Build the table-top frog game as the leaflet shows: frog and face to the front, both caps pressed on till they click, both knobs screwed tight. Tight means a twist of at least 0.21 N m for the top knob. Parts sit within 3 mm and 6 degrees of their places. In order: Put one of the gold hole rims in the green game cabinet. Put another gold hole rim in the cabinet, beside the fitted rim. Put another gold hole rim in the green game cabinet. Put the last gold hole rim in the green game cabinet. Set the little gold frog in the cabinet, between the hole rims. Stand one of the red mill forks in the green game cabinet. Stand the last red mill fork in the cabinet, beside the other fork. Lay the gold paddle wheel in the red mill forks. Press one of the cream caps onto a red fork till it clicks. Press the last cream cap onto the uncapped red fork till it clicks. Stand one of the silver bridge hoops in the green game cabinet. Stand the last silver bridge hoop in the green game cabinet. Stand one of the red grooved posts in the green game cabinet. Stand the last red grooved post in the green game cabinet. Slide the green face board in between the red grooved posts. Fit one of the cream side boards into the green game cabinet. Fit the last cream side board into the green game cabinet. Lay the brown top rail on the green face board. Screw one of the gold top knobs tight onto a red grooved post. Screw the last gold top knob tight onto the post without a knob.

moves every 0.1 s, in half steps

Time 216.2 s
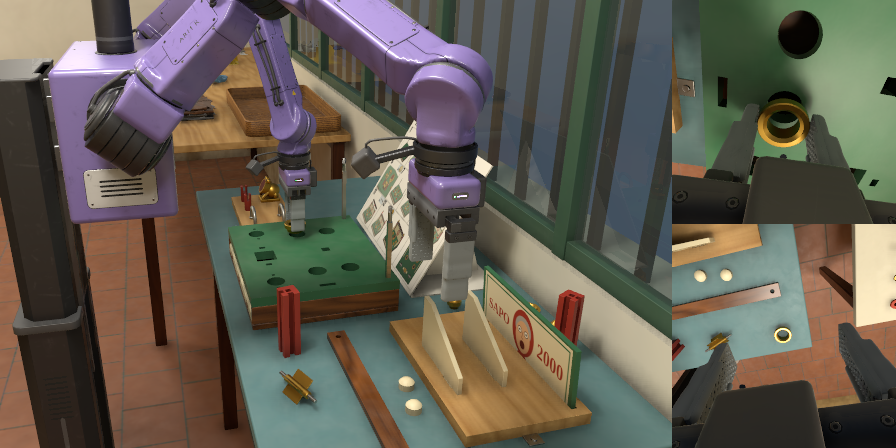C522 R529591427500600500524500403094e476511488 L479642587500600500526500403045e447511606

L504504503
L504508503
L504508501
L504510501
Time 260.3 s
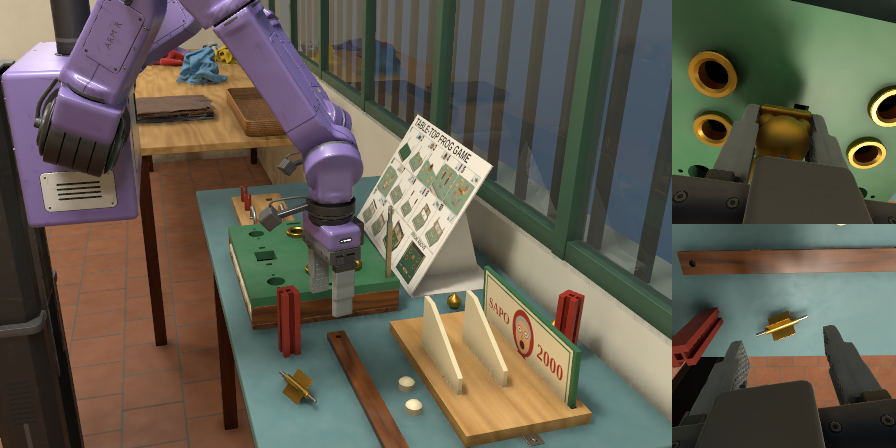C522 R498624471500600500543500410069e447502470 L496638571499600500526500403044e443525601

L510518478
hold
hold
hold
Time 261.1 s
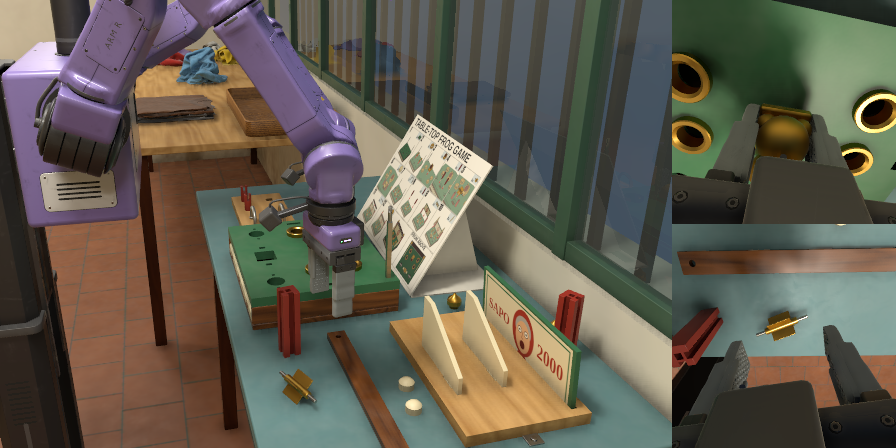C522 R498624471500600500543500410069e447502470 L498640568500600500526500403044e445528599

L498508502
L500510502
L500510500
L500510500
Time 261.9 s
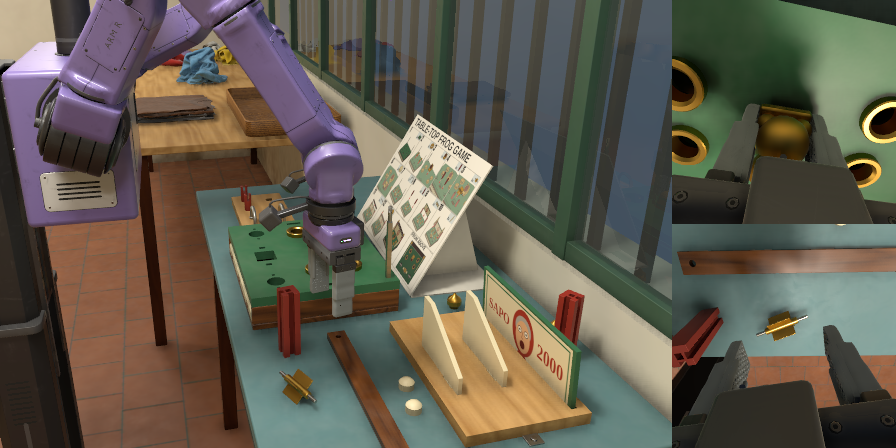C522 R498624471500600500543500410069e447502470 L497645569500600500526500403044e446530598

L498508500
L498506500
L498504500
hold
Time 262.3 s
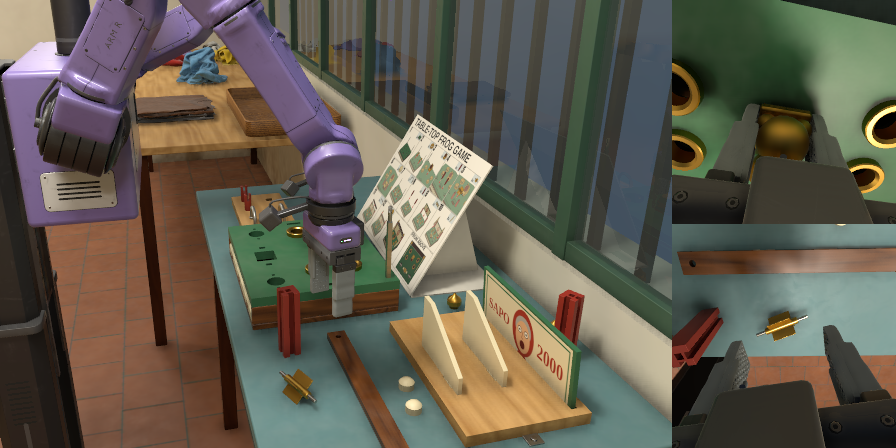C522 R498624471500600500543500410069e447502470 L497646569500600500526500403044e447531597

hold
L498502500500500500514
L498502500500500500512
hold
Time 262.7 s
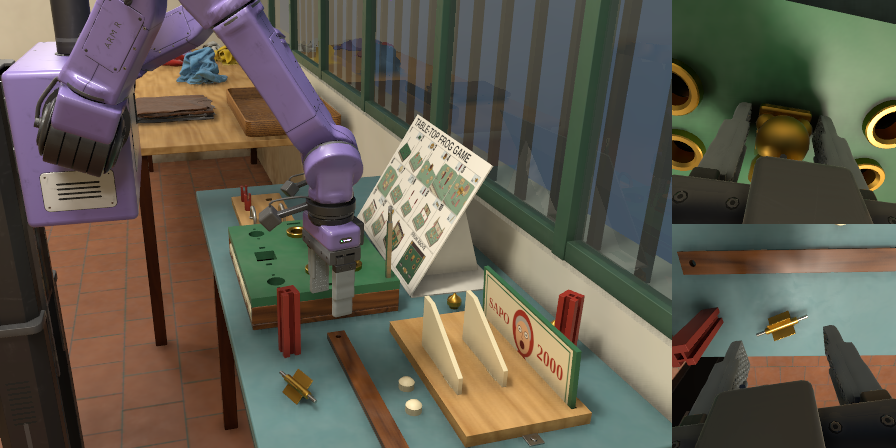C522 R498624471500600500543500410069e447502470 L497647569500600500526500403058e447531597

hold
hold
L500498500
L500490500
L500474500
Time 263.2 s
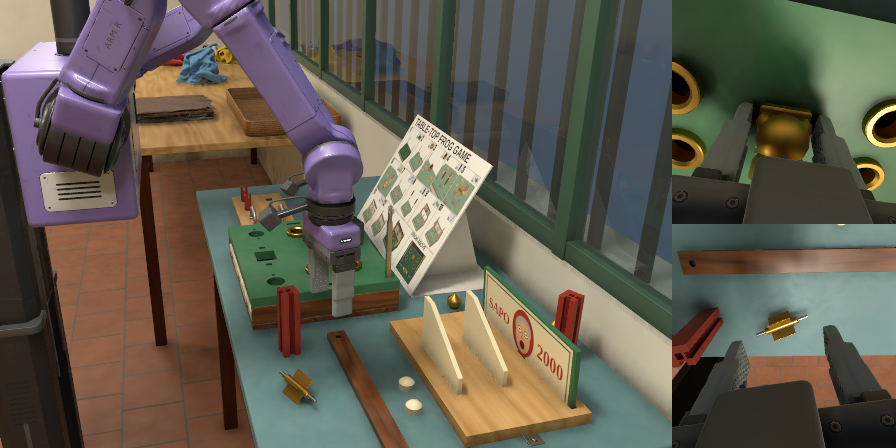C522 R498624471500600500543500410069e447502470 L497646569500600500526500403056e446531597

L500450500
L500422500
L500402502
L495390505
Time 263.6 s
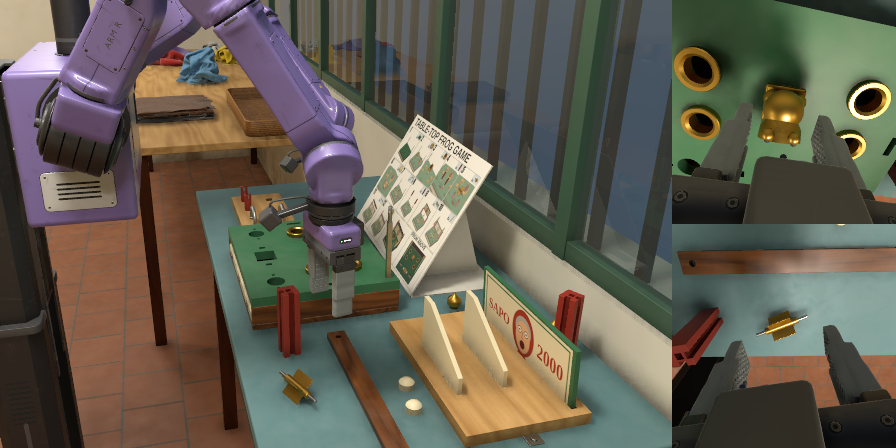C522 R498624471500600500543500410069e447502470 L497632569500600500526500403056e442523599

L481402523e455440534
L456430548e450442549
L435468573500500502497
L424500589
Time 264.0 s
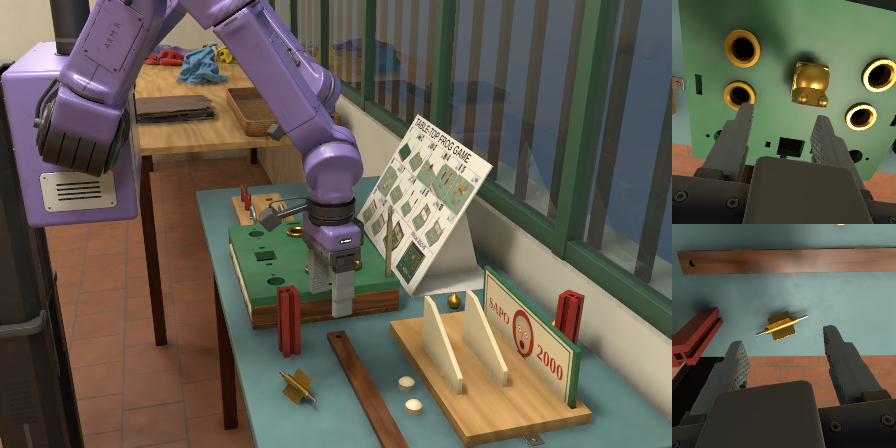C522 R498624471500600500543500410069e447502470 L489620577500600500526500403053e433513607

L420520596
L421528601
L423528603
L425528604e460486559
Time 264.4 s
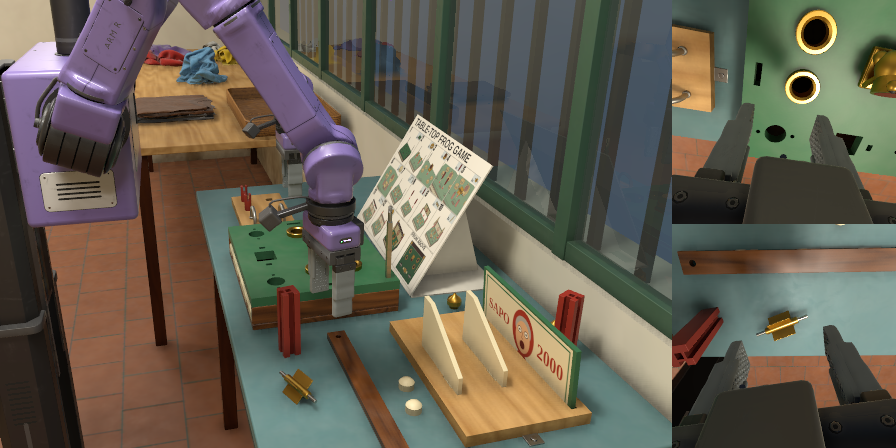C522 R498624471500600500543500410069e447502470 L475625596500600499526499403053e425507617

L426528606502500500496e460492559
L430530607
L434530609
L438528610
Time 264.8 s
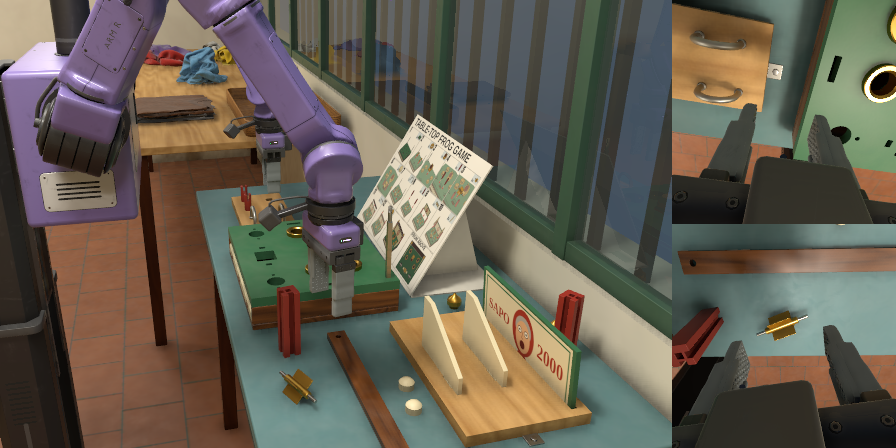C522 R498624471500600500543500410069e447502470 L463630615500600500526500403049e418506628

L440528610502500500497
L443528613
L445530616e459518563
L448528618
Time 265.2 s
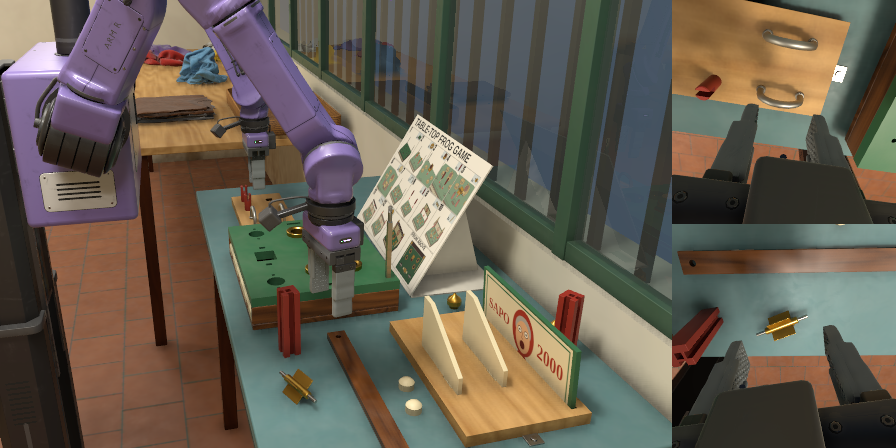C522 R498624471500600500543500410069e447502470 L453635635501600500526499403046e410508638

L450528619
L454528621
L458528620
L463526617
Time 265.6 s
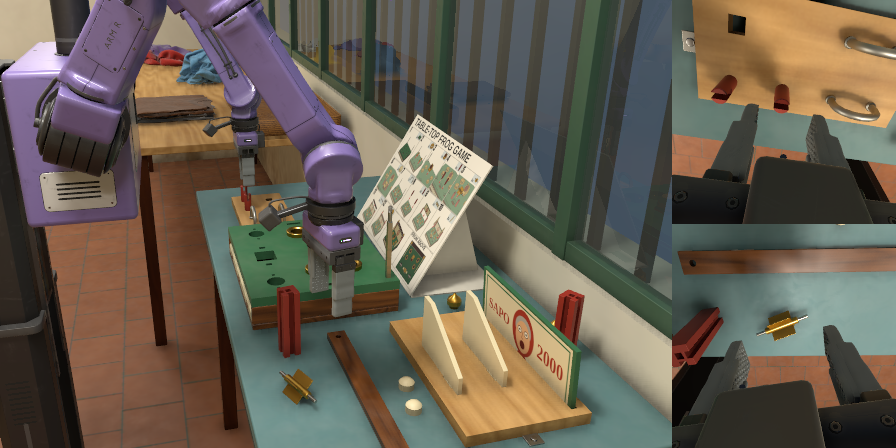C522 R498624471500600500543500410069e447502470 L444641656500600499525499403046e401513650

L470522602e458538549
L478516579e466530536
L486510550e480520520
Le495508507
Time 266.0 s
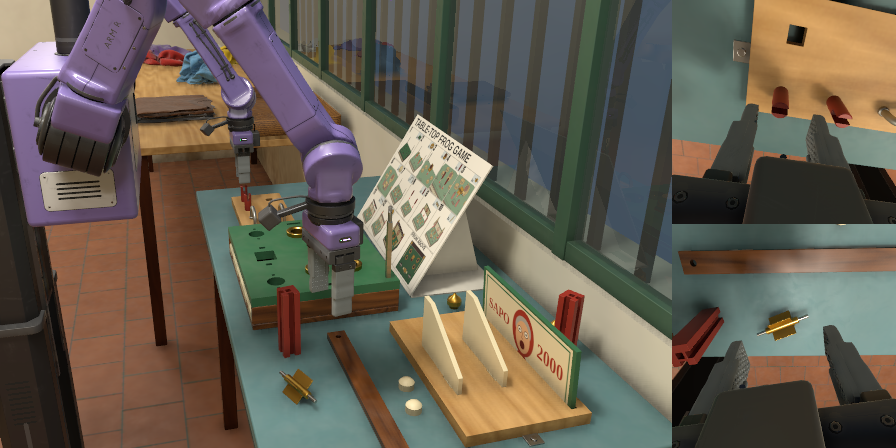C522 R498624471500600500543500410069e447502470 L440644669500600500525500403046e394519658

hold
hold
hold
L500500502
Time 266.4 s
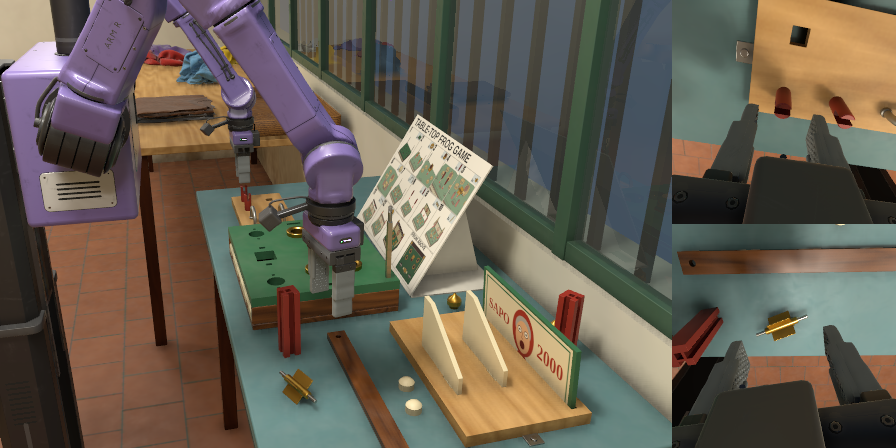C522 R498624471500600500543500410069e447502470 L440644670500600500526500403046e394519658

hold
hold
hold
L502500502
hold
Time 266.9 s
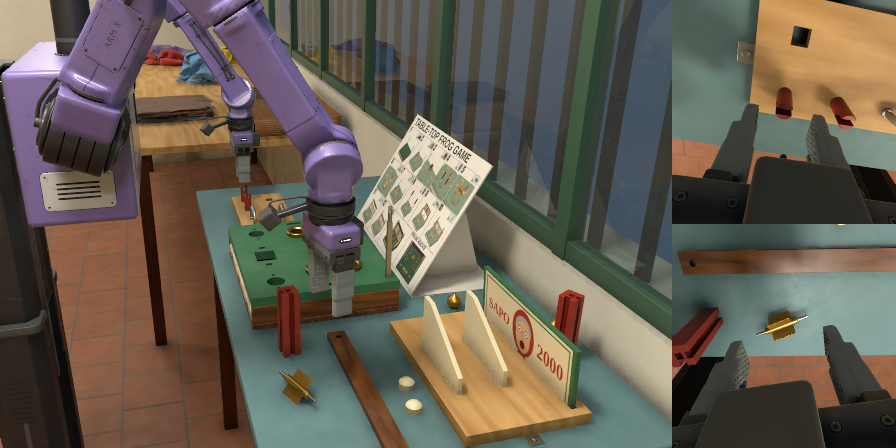C522 R498624471500600500543500410069e447502470 L440644670500600501526500403046e394519658

hold
hold
L498510498
L498522498
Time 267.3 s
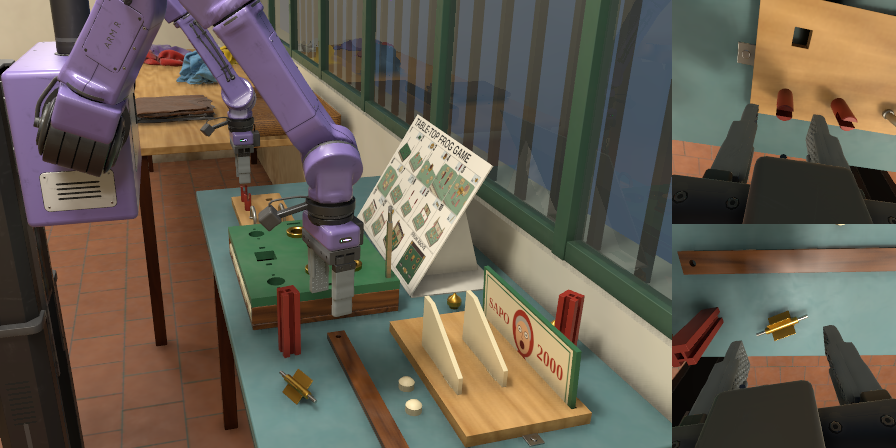C522 R498624471500600500543500410069e447502470 L440645670500600500526500403046e395520658

L498540498
L500552500498498502500
L500550500
L500538500
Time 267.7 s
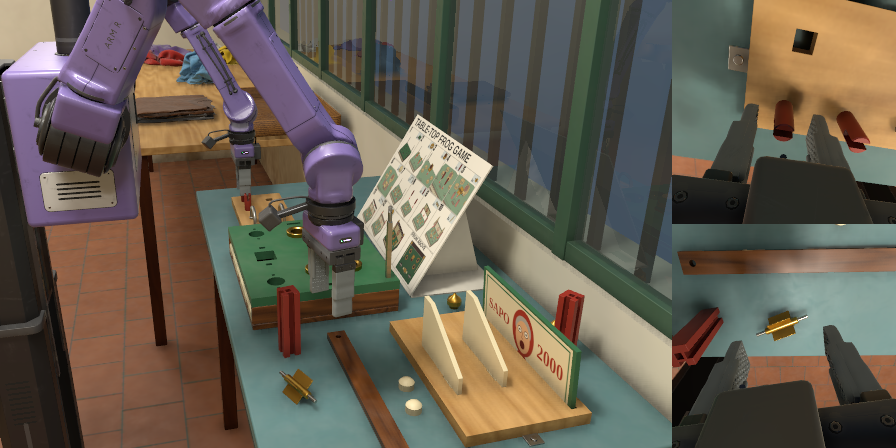C522 R498624471500600500543500410069e447502470 L440653670499600499527499404046e399525660

L500520500
hold
hold
L500500500500500498460
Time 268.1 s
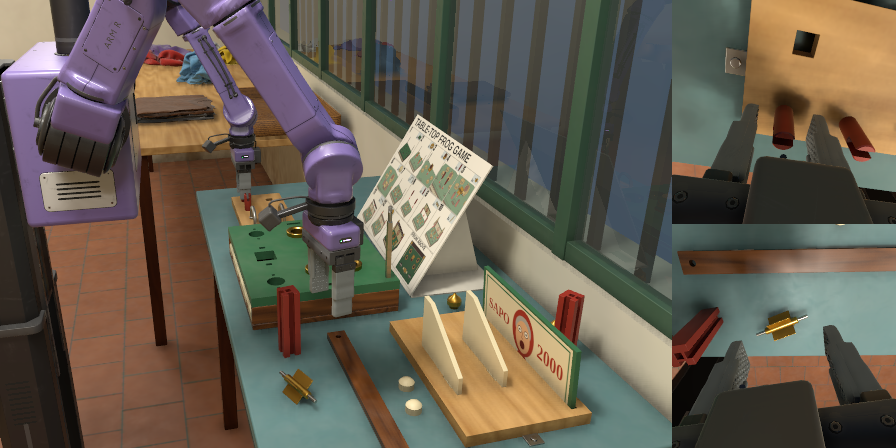C522 R498624471500600500543500410069e447502470 L440655670500600499526500404046e401526661

L500500500500500500460
L500500500500500500466
hold
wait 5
L500498498
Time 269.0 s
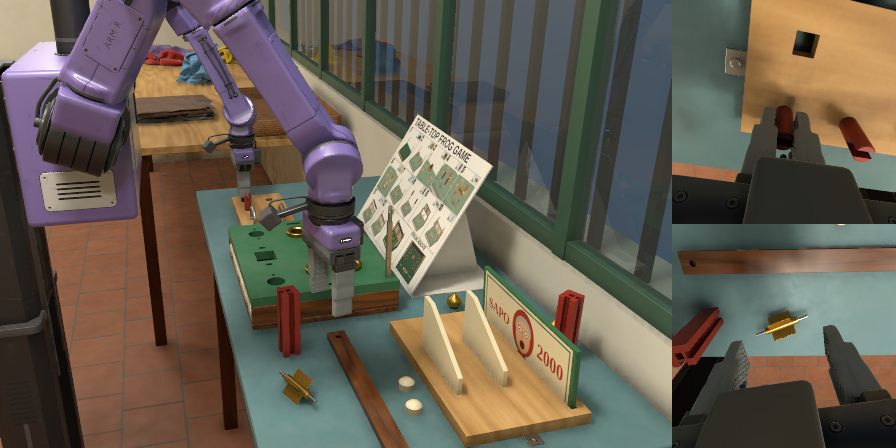C522 R498624471500600500543500410069e447502470 L441655670500600499526500404017e401526661

hold
hold
hold
L500484500
L500462498
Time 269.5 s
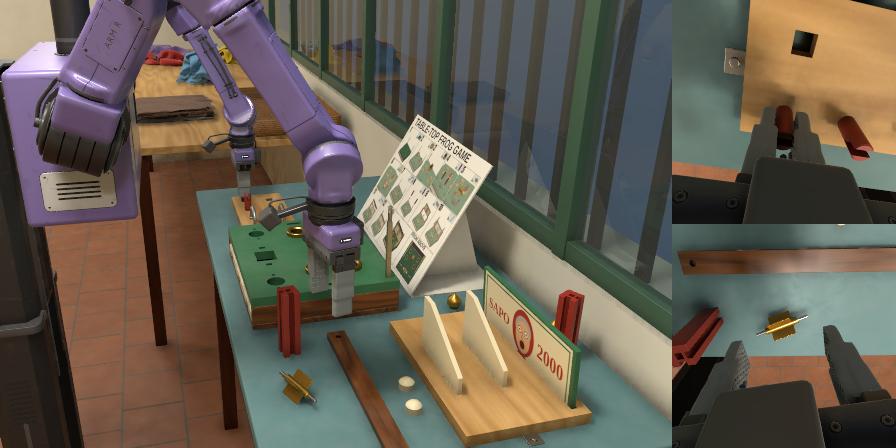C522 R498624471500600500543500410069e447502470 L441654670500600499526500404017e401526661

L502428488
L505406473e456440465
L511406441e469434451
L518422410e493438444
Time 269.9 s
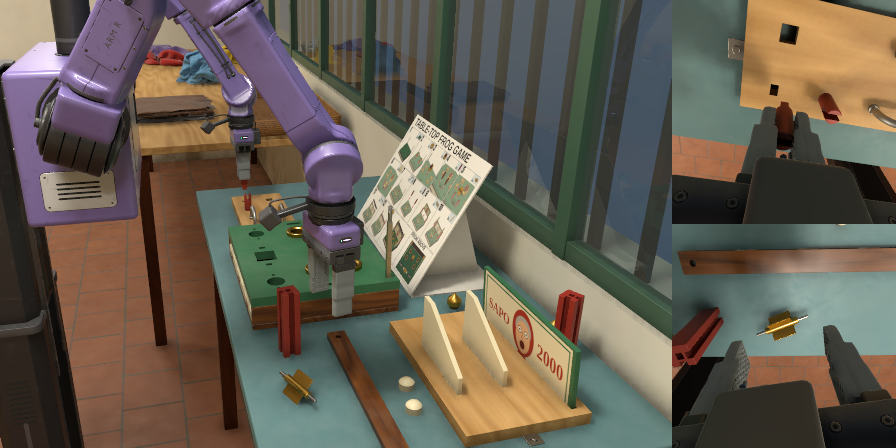C522 R498624471500600500543500410069e447502470 L442640665500600500527500404017e394516655

L525448385e520446441
L529468373e538458440
L530484367e551468439
L528492365e557474436
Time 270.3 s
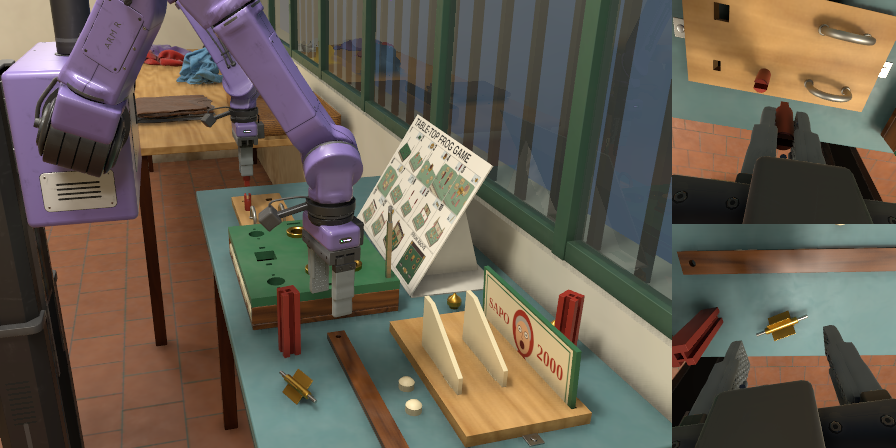C522 R498624471500600500543500410069e447502470 L446632644500600500527500404017e400507643

L528498365e562480431
L528502365e565486429
L528504365e564492425
L528504365e558496422
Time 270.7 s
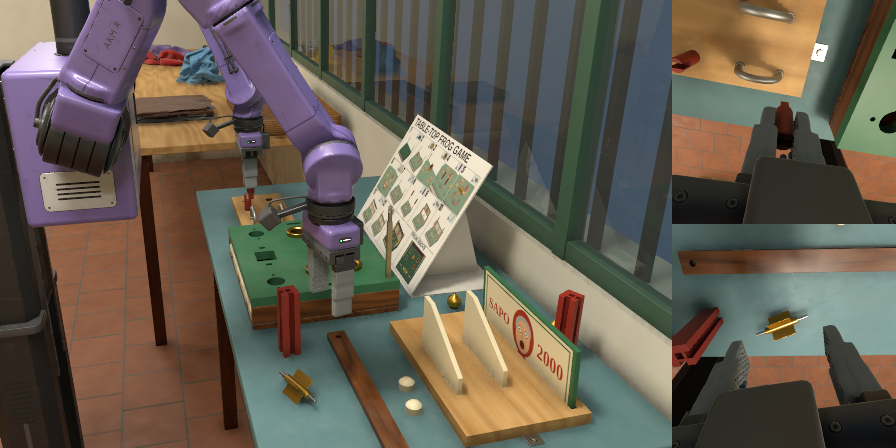C522 R498624471500600500543500410069e447502470 L452632620500600501527501404017e412504629

L526506365e555500419
L527506363498500500500e548506420
L527506363e546510419
L529506363e542514421
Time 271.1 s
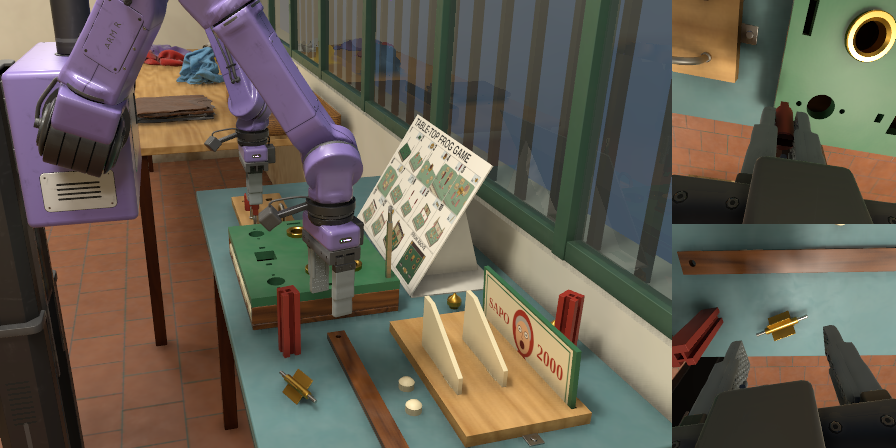C522 R498624471500600500543500410069e447502470 L457633596499600501527501404017e421504614

L528510367e540518420
L525514372e537524424
L520516398
L514516429
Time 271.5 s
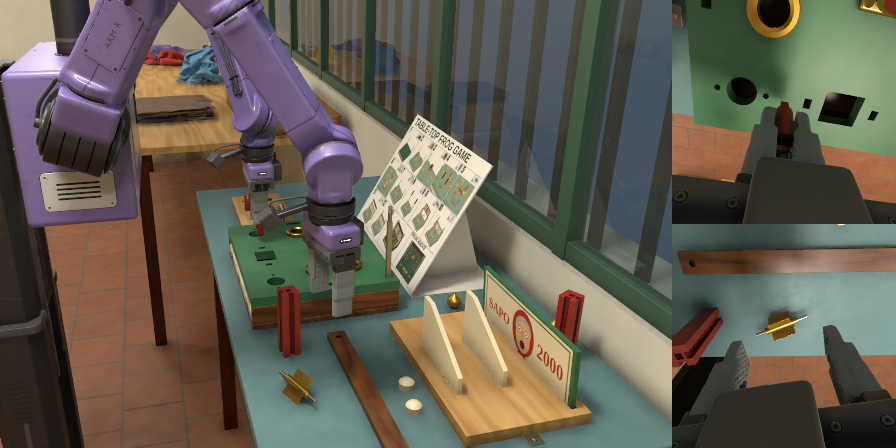C522 R498624471500600500543500410069e447502470 L461635574499600501527501404017e428507599

L507512463
hold
hold
L500500498
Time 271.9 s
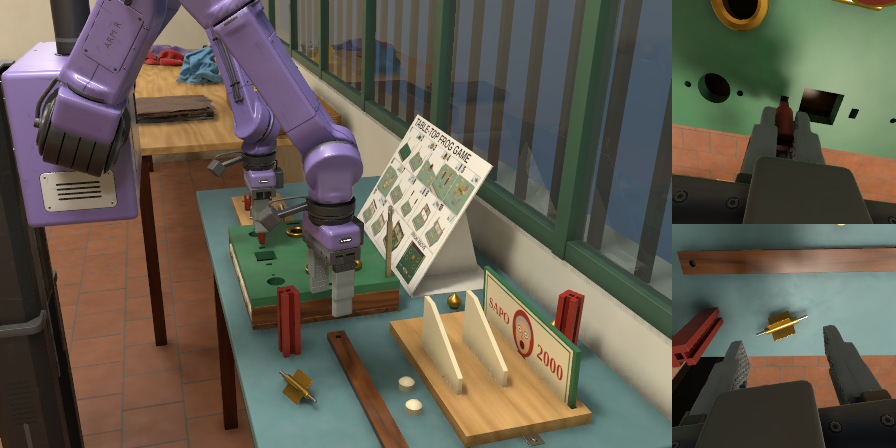C522 R498624471500600500543500410069e447502470 L462636569500600500527500404017e429509596

hold
hold
L500504500
L500508500
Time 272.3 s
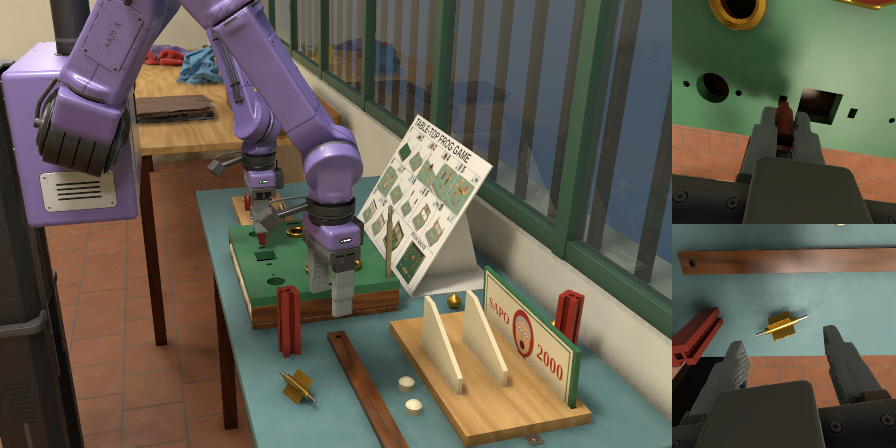C522 R498624471500600500543500410069e447502470 L462637569500600500527500404017e430509596

L500512502
L500512500
L500512500
L500512500
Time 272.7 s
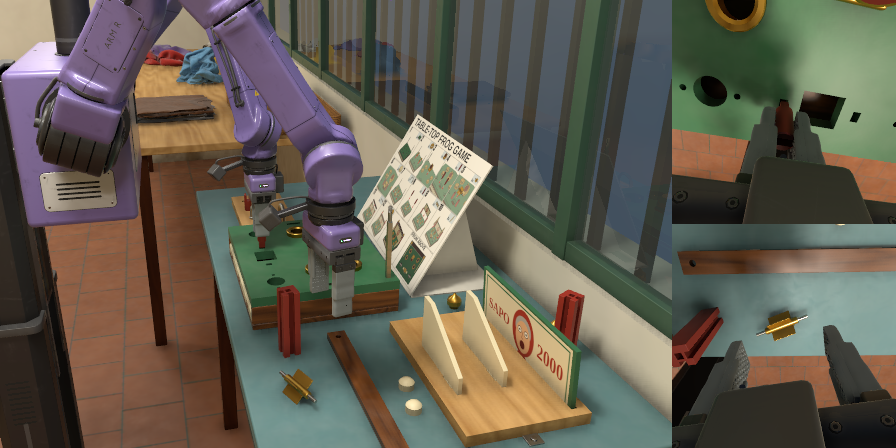C522 R498624471500600500543500410069e447502470 L462639569500600500526500404017e431511595

L500512500
L500512500
L500512500
L500512500
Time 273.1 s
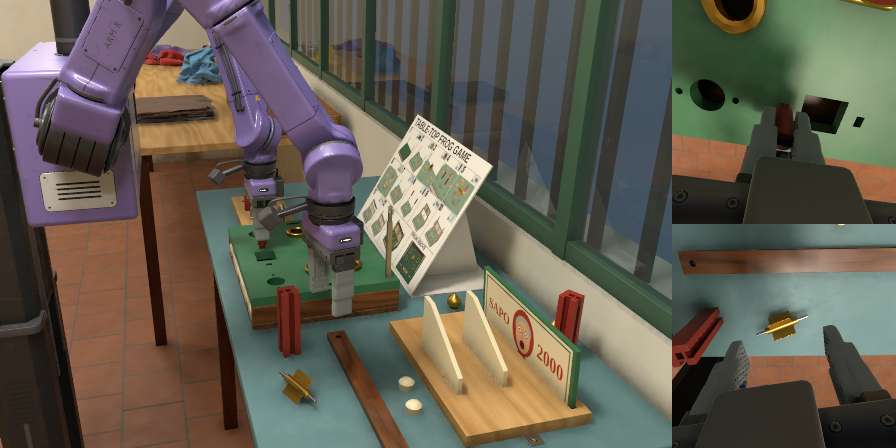C522 R498624471500600500543500410069e447502470 L462641569500600500527500404017e432512594

L500512500
L500510500
L498506500
hold
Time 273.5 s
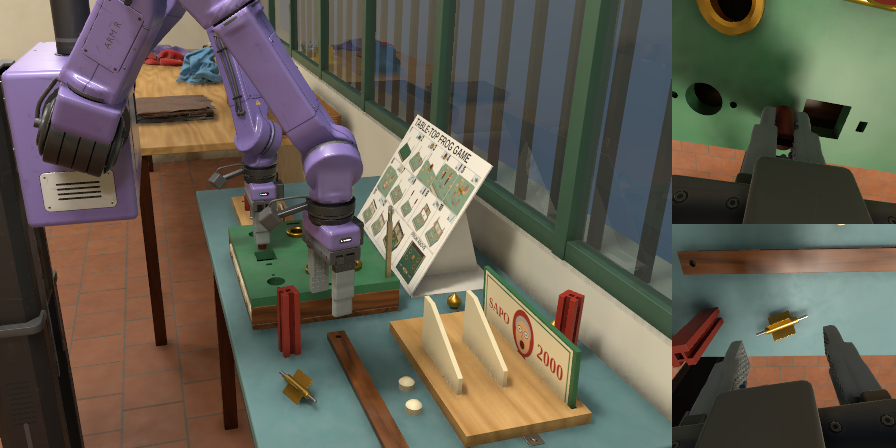C522 R498624471500600500543500410069e447502470 L462643569500600500527500404017e433513593

hold
L500502498
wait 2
L500500500
hold
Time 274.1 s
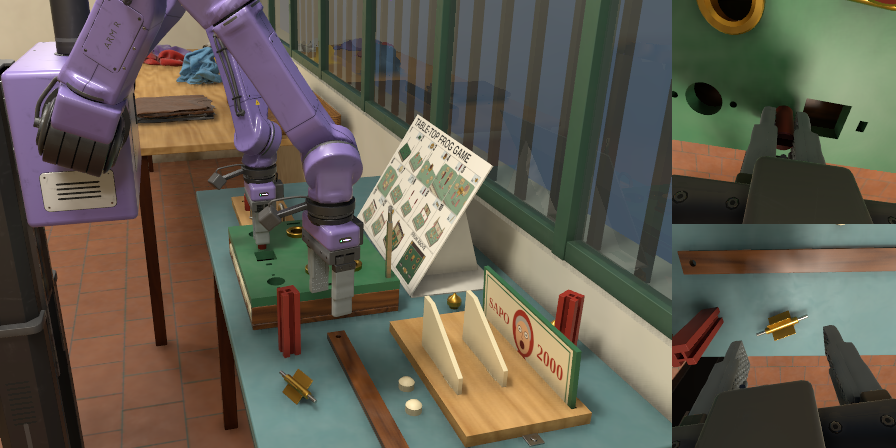C522 R498624471500600500543500410069e447502470 L462643569500600500527500404017e433513593

hold
hold
L500500500500500500515
hold
hold
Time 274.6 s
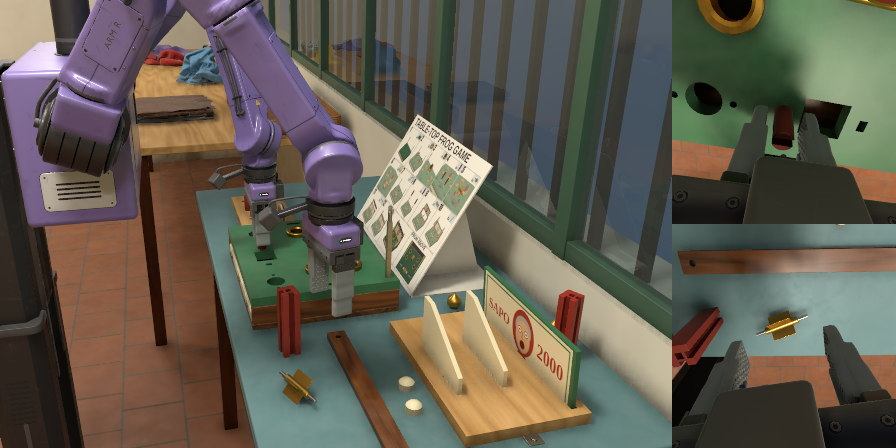C522 R498624471500600500543500410069e447502470 L462643569500600500527500404032e433513593

hold
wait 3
L500486500
L500470500
L498440508
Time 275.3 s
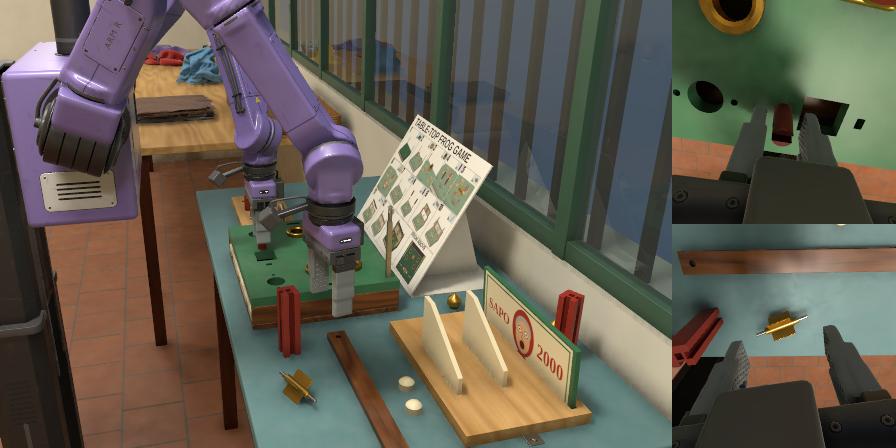C522 R498624471500600500543500410069e447502470 L462641569500600500526500404032e432512594

L494418519500500500503
L490424553
L481452588
L475486617
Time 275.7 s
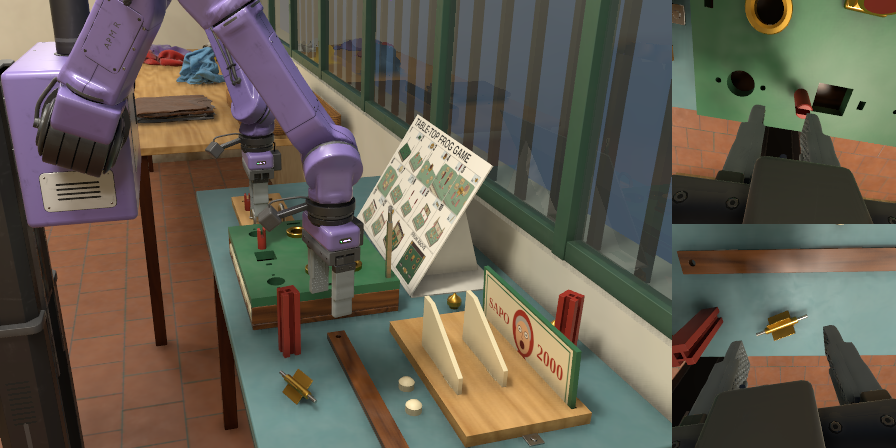C522 R498624471500600500543500410069e447502470 L461628577500600500526500404035e422503604

L473508627500500500504e473492578
L473520627e479500575
L473524627
L473524627
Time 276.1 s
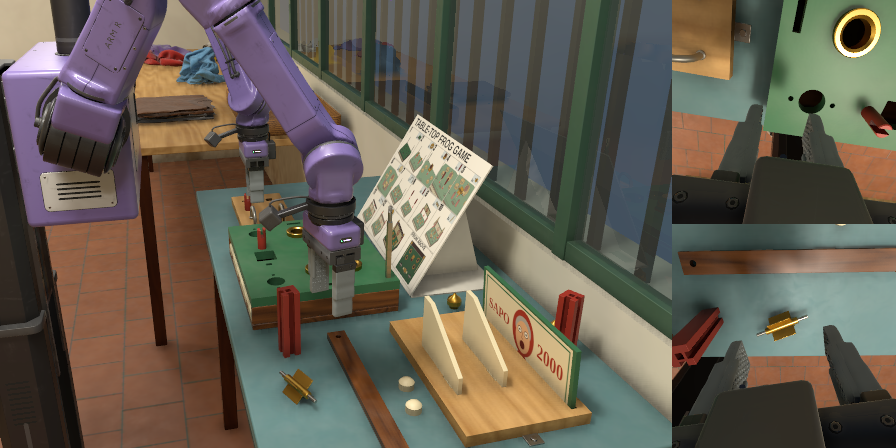C522 R498624471500600500543500410069e447502470 L456630600500600499526499404039e418503619

L473524627502500500505
L473524627
L473524629
L473524629e465524575
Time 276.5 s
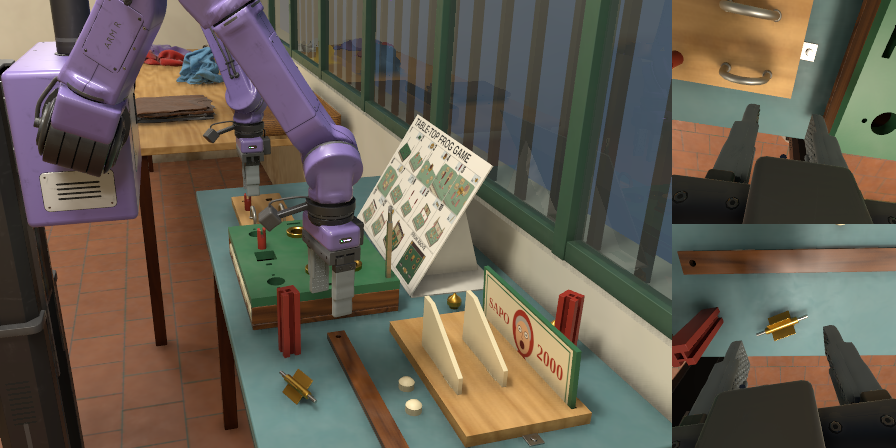C522 R498624471500600500543500410069e447502470 L451635623500600499526499403044e413505632

L473524629e461528576
L474526625e462532572
L474530621e467534565
L481530598e478534551
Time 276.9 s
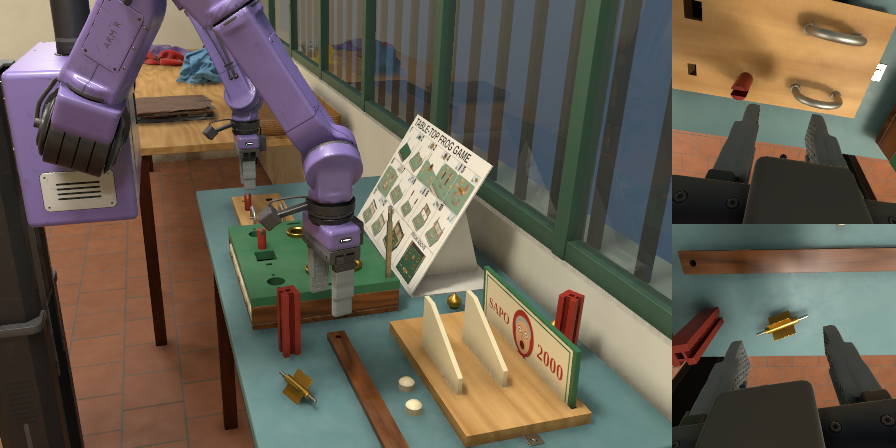C522 R498624471500600500543500410069e447502470 L447639645500600499526499404044e405511646

L485530568e491528535
L493520537
hold
L499502504
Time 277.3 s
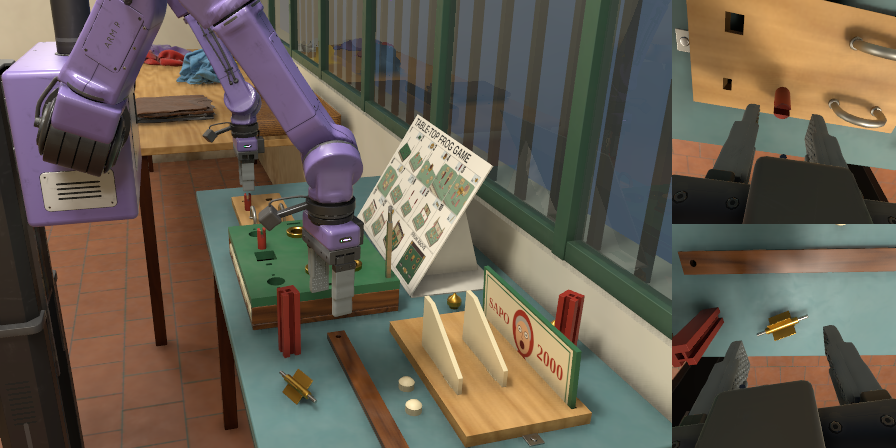C522 R498624471500600500543500410069e447502470 L445644654500600499526499404044e404515651

hold
hold
L500510500
L500522500
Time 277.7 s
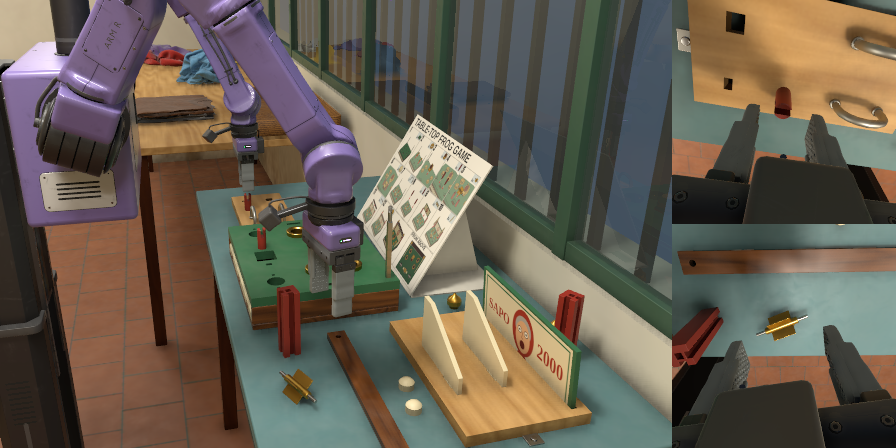C522 R498624471500600500543500410069e447502470 L445644654500600500526500404044e405515651

L500540500
L500552502
L500550502
L502538500500500500500
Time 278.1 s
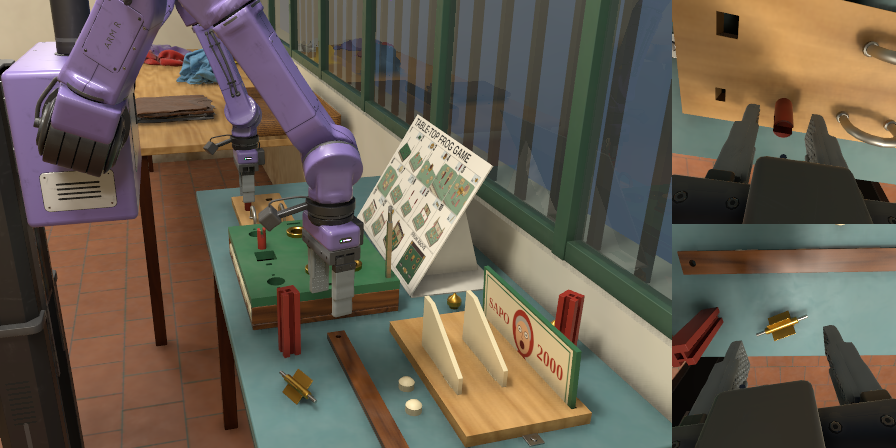C522 R498624471500600500543500410069e447502470 L445652654500600500526500404044e412520651

L500520500
hold
hold
L500500500500500500460
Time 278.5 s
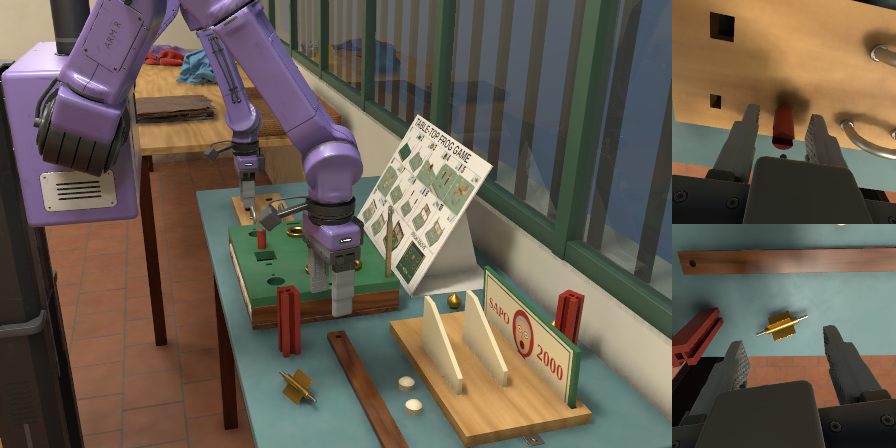C522 R498624471500600500543500410069e447502470 L445655654500600500526500403044e414522652

L500500500500500500460
L500500500500500500461
hold
hold
hold
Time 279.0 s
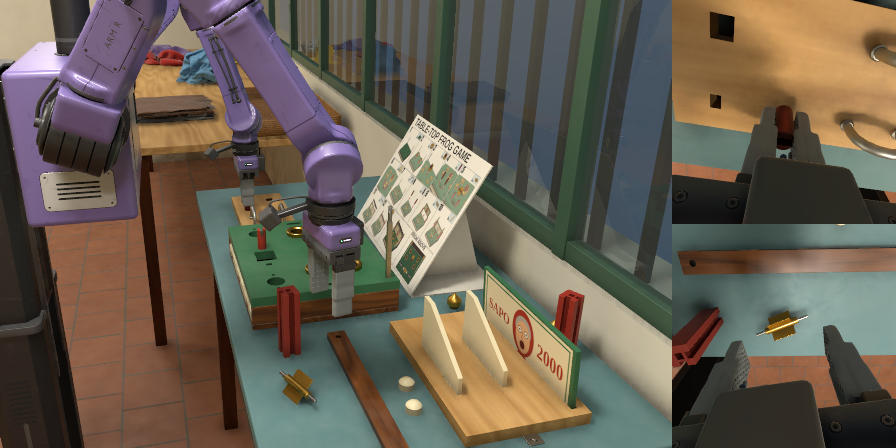C522 R498624471500600500543500410069e447502470 L445655654500600500526500403017e414522652

Le492504509
Le475510522
Le461518535
L500500500e451526543
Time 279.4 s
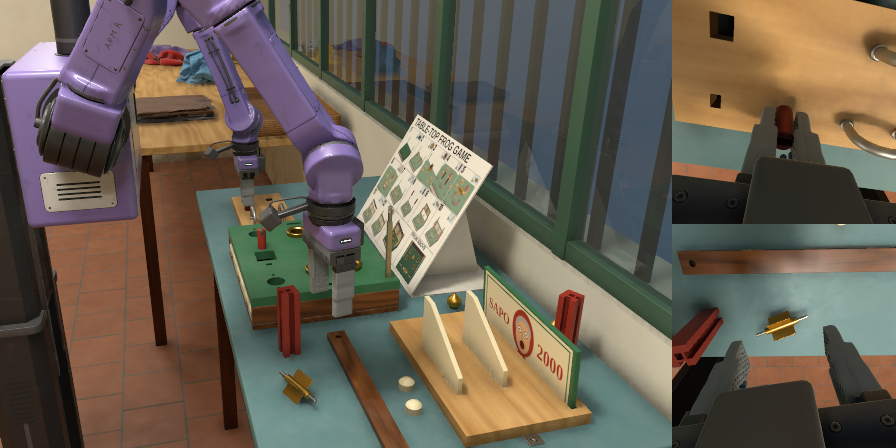C522 R498624471500600500543500410069e447502470 L445655654500600500526500403017e410523655

Le444532546
Le440538547
Le438544545
L500486500e447526530
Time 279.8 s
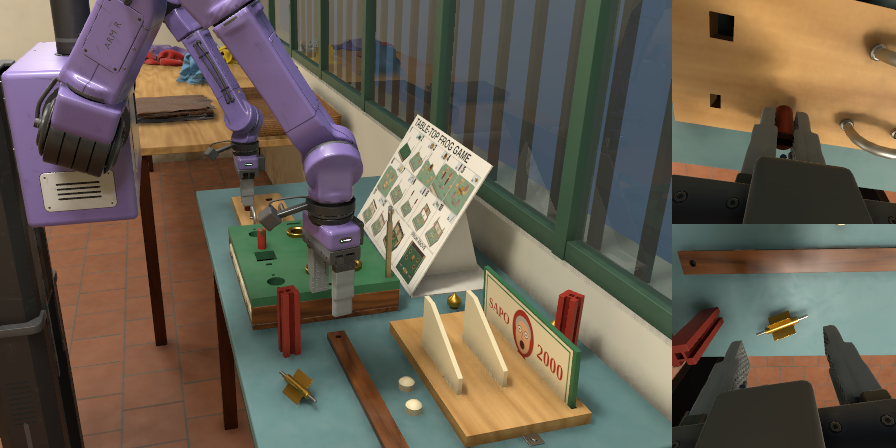C522 R498624471500600500543500410069e447502470 L445655654500600500526500404017e400530663

L502468500e459500510
L504438489e467468490
L509414473e468450475
L519408445e484444466
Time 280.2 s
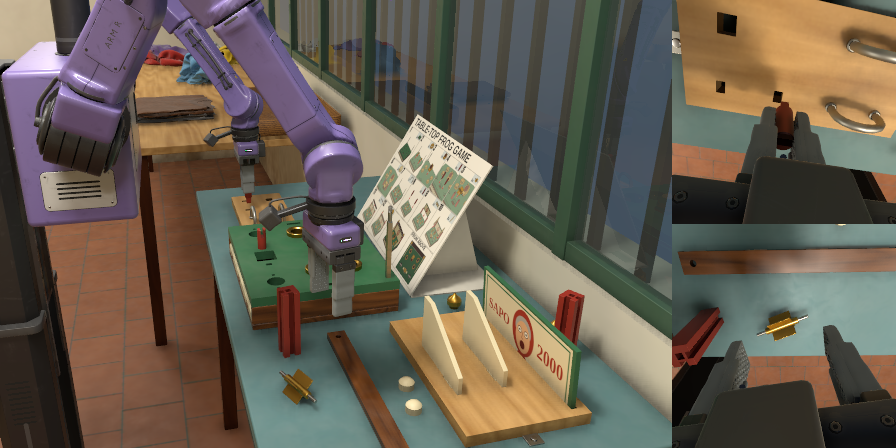C522 R498624471500600500543500410069e447502470 L446643651500600500526500404017e392526663

L529418416e510448461
L535438393e539454459
L537454381e552468461
L538468377e561476461
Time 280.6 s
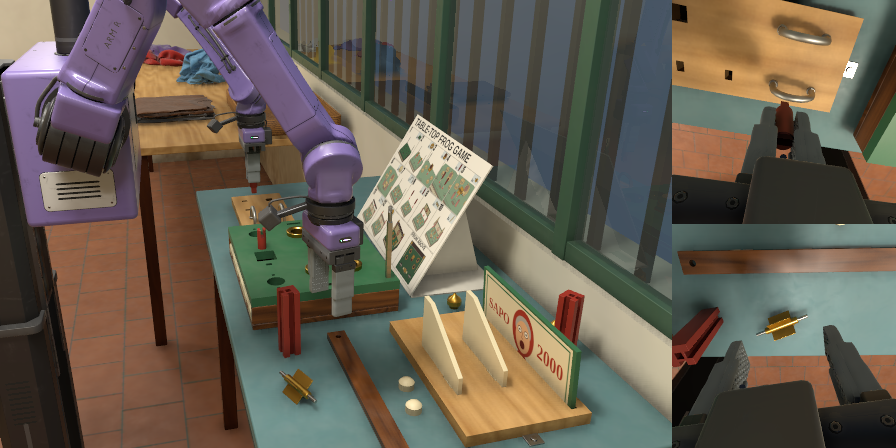C522 R498624471500600500543500410069e447502470 L452632633500600501526501404017e397517655

L537474375e568480454
L533478372e572478443
L532480370e574478435
L530482367e573482429
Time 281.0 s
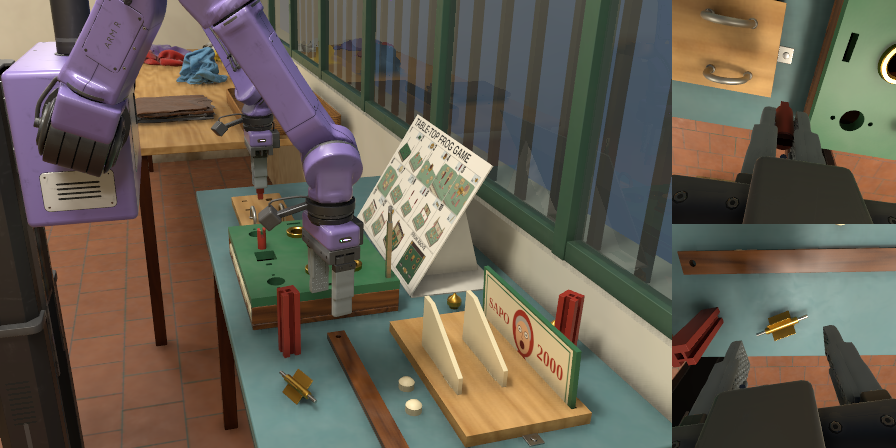C522 R498624471500600500543500410069e447502470 L458628610500600501526501404017e410513645

L530482367e568486424
L526484367e562490420
L524484366e557494417
L520486365e555498415
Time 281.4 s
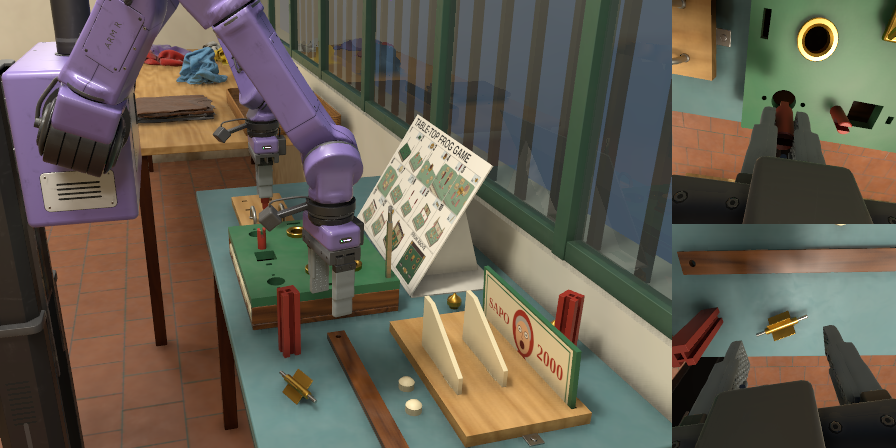C522 R498624471500600500543500410069e447502470 L463625587500600501526501404017e421510631

L521490363e552502412
L518500365e551510408
L516512367e549520404
L512534376e551530404
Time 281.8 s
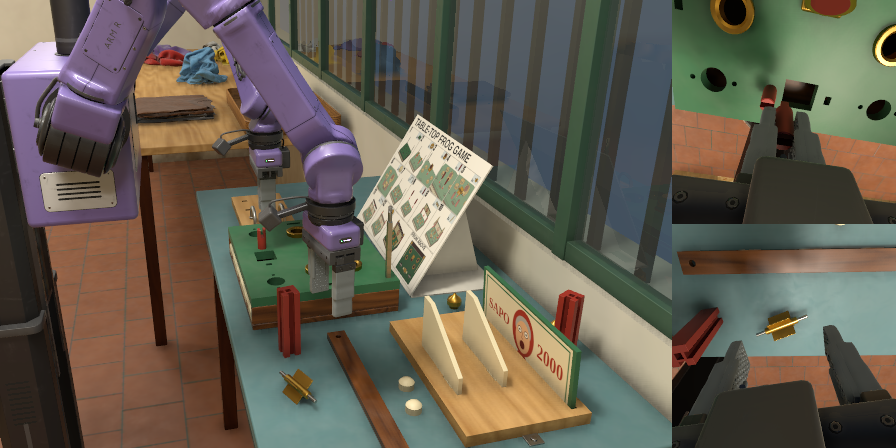C522 R498624471500600500543500410069e447502470 L466625563500600501526501404017e430511614

L509556390
L505564423
L504558458
L501538484
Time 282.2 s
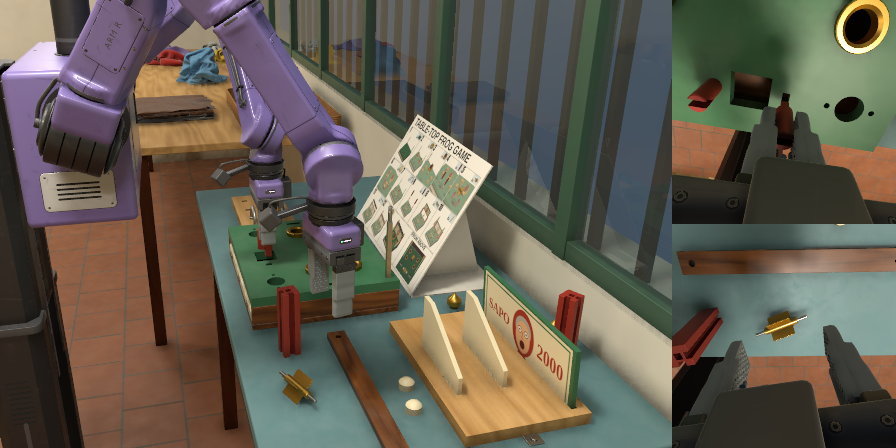C522 R498624471500600500543500410069e447502470 L468636550500600501526501403017e438518599

hold
hold
hold
hold
